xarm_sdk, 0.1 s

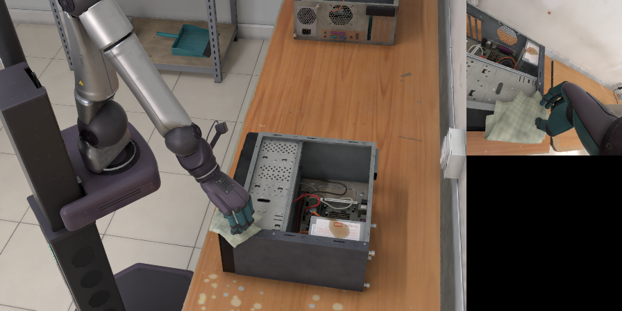R 220 -306 193, -2 4 -100, 41 -91 -5, 27, tips 15 26 124, 21 68 125, 4 68 125, -13 69 122, -28 71 109. Camera -205 -1105 1252, 35 63 -69, 84 -53 -7
arm.set_servo_cartesian([219.8, -306.1, 193.1, -177.2, 0.0, 24.5])
arm.set_gripper_position(238)
arm.move_thumb(14.8, 26.0, 124.4)
arm.move_index(20.8, 67.7, 125.4)
arm.move_middle(4.2, 68.1, 125.3)
arm.move_ring(-12.8, 68.8, 121.9)
arm.move_little(-27.8, 70.7, 109.2)

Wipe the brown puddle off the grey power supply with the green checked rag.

arm.set_servo_cartesian([217.1, -305.4, 181.9, -176.8, 0.4, 23.1])
arm.set_gripper_position(241)
arm.move_thumb(14.9, 25.7, 124.4)
arm.move_index(20.8, 67.9, 125.4)
arm.move_middle(4.2, 68.3, 125.3)
arm.move_little(-27.7, 71.4, 109.3)
